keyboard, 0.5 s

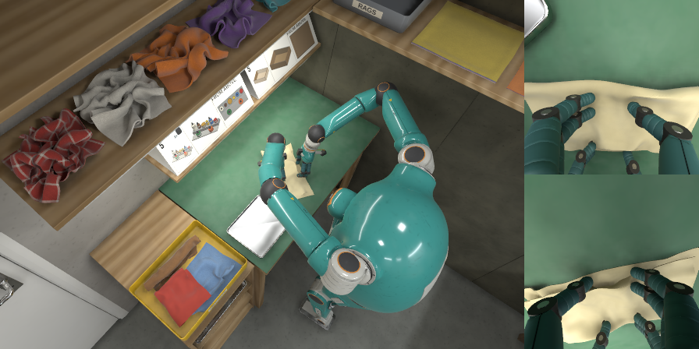R 188 1403 866, -20 98 -8, 16 -5 -99, 52, tips 0 -35 146, 12 34 147, -12 34 146. L 88 1397 834, 7 100 -1, -29 3 96, 45, tips 0 31 146, 12 -31 147, -12 -30 146. Base. Camera 1422, 1 86 51, 100 -1 0

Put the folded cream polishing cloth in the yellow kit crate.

R> thumb 0 -2 0 L> a9 f3 s2 l1 x1
